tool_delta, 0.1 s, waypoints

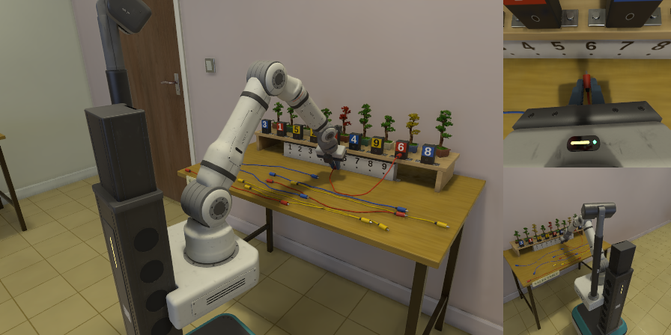R 331 528 1347, 33 82 46, 81 0 -58, 13. Base. Camera 568, -1 36 93, 100 4 0

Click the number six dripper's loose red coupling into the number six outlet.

R506508512493501509487 B501500500
